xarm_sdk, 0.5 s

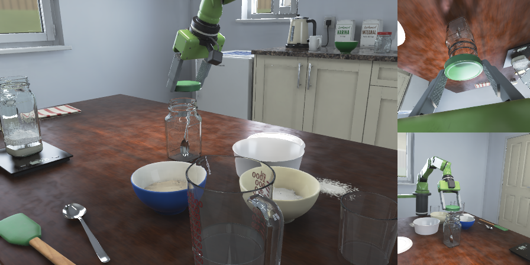R 690 -82 193, 48 -6 -88, 12 99 0, 77. Camera 94 515 336, 65 -70 -30, -74 -68 -2
arm.set_servo_cartesian([690.3, -82.2, 193.4, 180.0, 28.8, 173.3])
arm.set_gripper_position(630)

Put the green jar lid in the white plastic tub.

arm.set_servo_cartesian([588.1, -104.1, 185.7, 179.9, 25.4, 169.8])
arm.set_gripper_position(572)
